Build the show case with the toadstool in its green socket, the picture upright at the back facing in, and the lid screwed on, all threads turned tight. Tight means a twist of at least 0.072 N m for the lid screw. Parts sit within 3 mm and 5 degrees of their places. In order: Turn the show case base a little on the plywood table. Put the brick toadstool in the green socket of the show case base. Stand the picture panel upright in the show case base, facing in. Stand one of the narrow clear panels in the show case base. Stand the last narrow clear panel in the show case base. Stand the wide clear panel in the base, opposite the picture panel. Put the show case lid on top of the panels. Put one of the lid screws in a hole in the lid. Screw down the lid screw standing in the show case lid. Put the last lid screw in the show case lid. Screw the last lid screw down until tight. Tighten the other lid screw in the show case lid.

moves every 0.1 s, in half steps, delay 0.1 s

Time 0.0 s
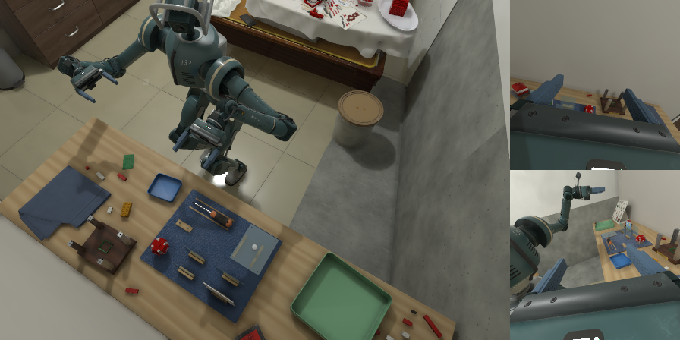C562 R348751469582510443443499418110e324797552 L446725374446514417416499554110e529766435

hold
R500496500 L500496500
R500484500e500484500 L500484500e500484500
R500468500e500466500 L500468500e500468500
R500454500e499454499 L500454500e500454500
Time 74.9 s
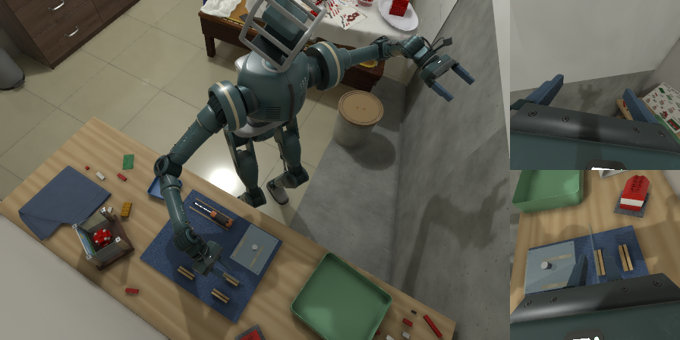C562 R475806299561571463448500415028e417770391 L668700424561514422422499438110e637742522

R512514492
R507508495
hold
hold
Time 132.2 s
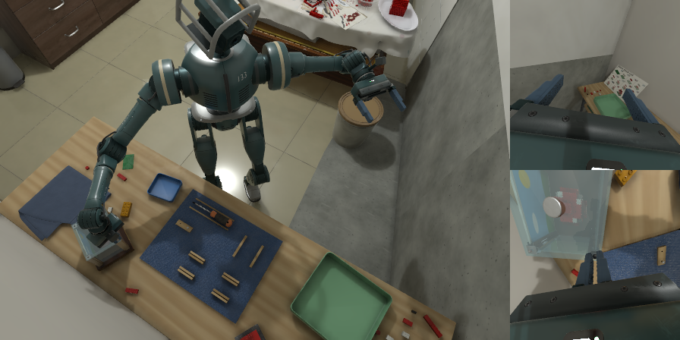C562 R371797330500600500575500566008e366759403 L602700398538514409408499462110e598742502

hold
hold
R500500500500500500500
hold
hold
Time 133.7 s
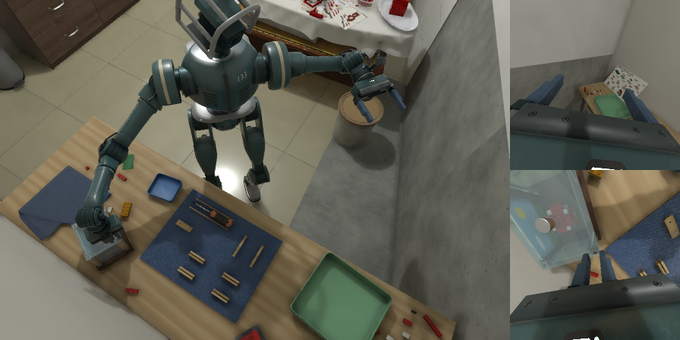C562 R372791329500600500584500555018e367757402 L601700398538514409408499462110e598742502

R534484480500454500500
R538498478500448500500
R545508476500440500500e519484479
R552514474500434500500
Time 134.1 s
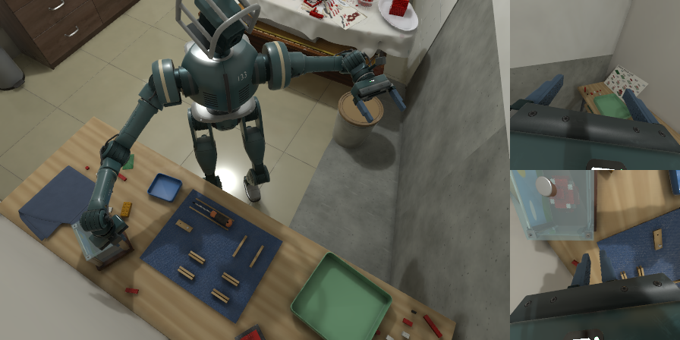C562 R381790325500600501557499582018e372754397 L601700398538514409408499462110e598742502

R555516480499428501500
R563520486499422499500
R562526499500420500500
R566530510500418500500
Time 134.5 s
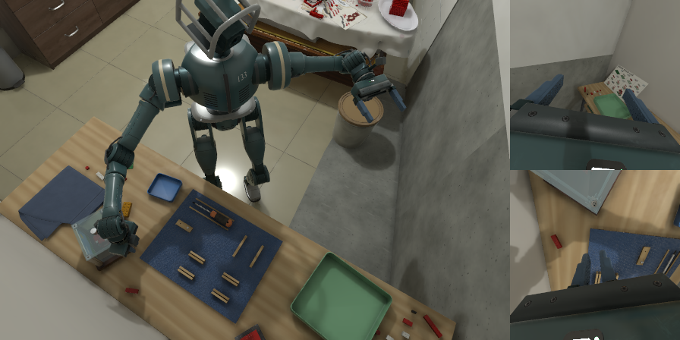C562 R393794322500600500505500600018e377754394 L602700398538514409408499462110e598742502

R571532523500414500500
R576534535499410499500
R578534548499410499500
R574534561500414500500
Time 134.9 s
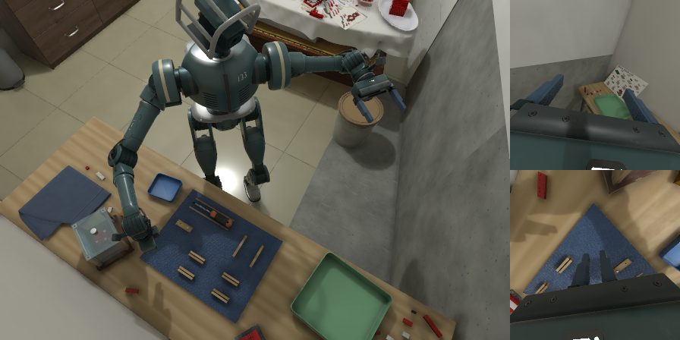C562 R409801329500600500443500582018e376759396 L602700398538514409408499462110e598742502

R569532570500420500500
R567530573500426500500
R556526566500438500500
R549526557501448499500
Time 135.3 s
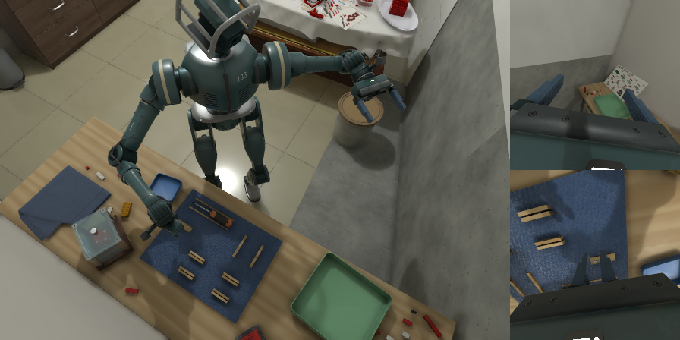C562 R423808344500600500409500541018e374764400 L601700398538514409408499462110e598742502

R538532544501458499500
R532540536501464499500
R520542523500478500500
R508538509
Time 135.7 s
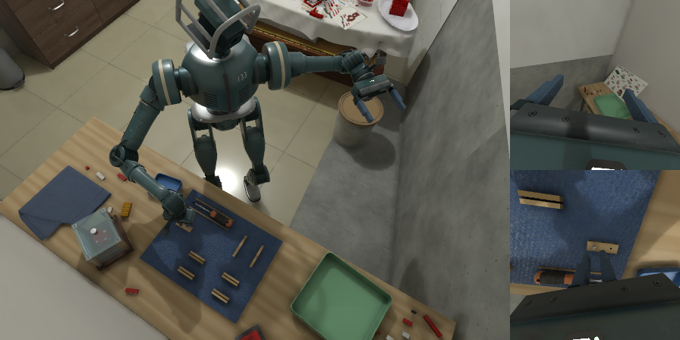C562 R430815351500600500401500516018e374767402 L602700398538514409408499462110e598742502

R501524501
hold
hold
hold
R500512497
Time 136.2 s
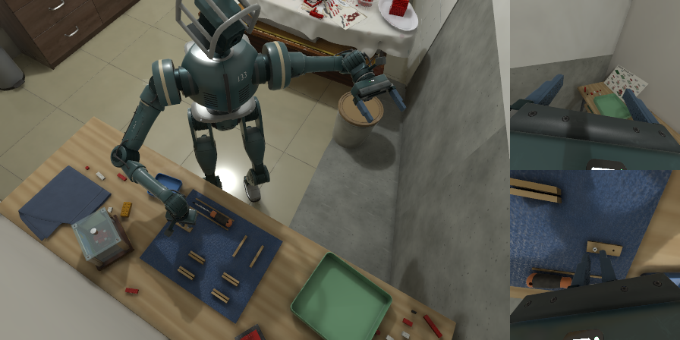C562 R430819352500600500401500516018e374768403 L602700398538514409408499462110e598742502

R500522497
R500526497
R500522497
R500518497
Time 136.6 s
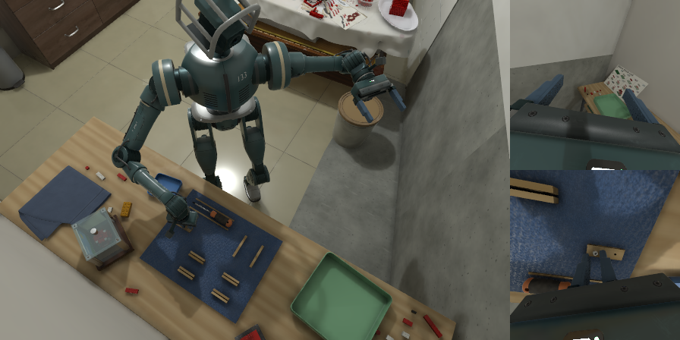C562 R430823351500600500401500516018e375769403 L602700398538514409408499462110e598742502

R500514497
R499510499
R500504500
hold
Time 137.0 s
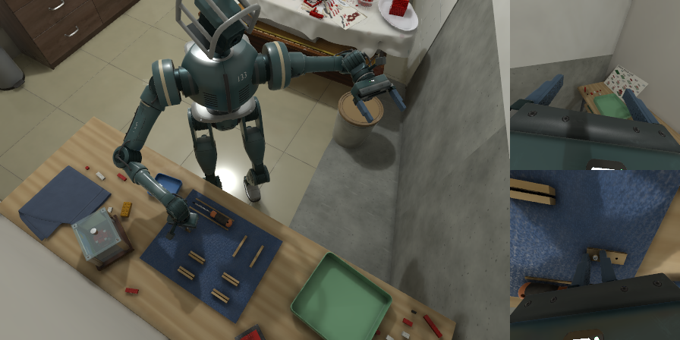C562 R430825351500600500401500516018e375770403 L601700398538514409408499462110e598742502

hold
R500500500500500500482
hold
hold
hold
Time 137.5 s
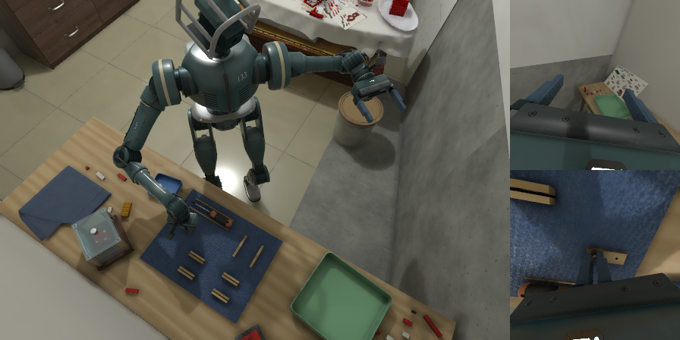C562 R430825351500600500401500516008e376770403 L601700398538514409408499462110e598742502

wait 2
R500490500
R500480500
R500464500
R499452499500498500500
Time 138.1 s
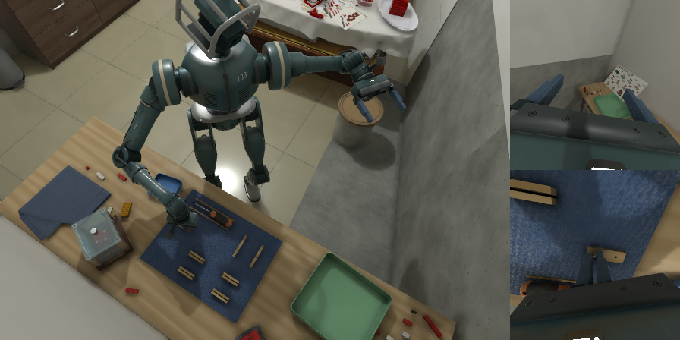C562 R430823351500600500401500516008e375769403 L601700398538514409408499462110e598742502

R490438499
R479430500500496500500
R462436498500490500500e475478504
R442448496501486501500
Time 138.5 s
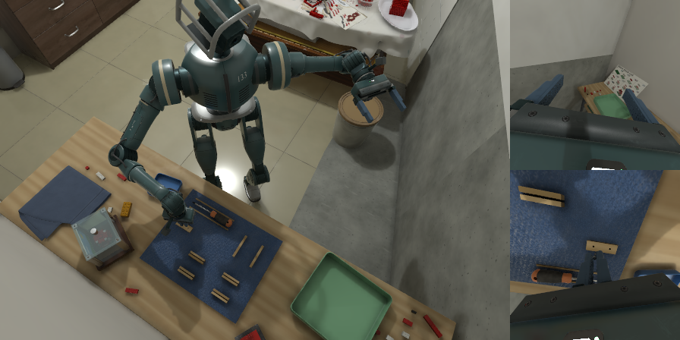C562 R427809351500600499401500513008e371764402 L602700398538514409408499462110e598742502

R422458495501482501500
R407460493500480500500
R400462492500478500500
R399462493500476500500
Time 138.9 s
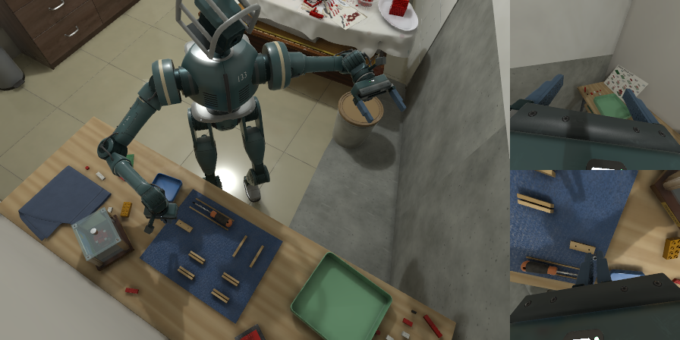C562 R410800349500600500400500500008e360756407 L601700398538514409408499462110e598742502

R398462492500476500500
R398462492500476500500
R398460492500476500500
R396462493500476500500
